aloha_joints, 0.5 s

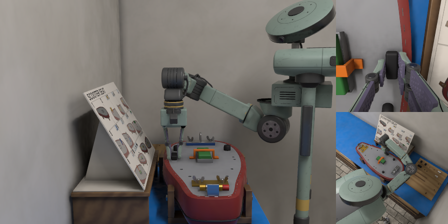R joints 4 113 -76 103 -64 97 -7, 500 366 140, 0 0 -100, 93 36 0, 19. Torso joints 557. Base. Camera 68 1431 451, 39 -91 -15, -92 -39 -2
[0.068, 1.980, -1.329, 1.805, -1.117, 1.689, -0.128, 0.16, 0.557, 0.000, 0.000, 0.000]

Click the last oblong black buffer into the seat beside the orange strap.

[0.069, 1.985, -1.324, 1.798, -1.112, 1.696, -0.131, 0.27, 0.558, 0.000, 0.000, 0.000]
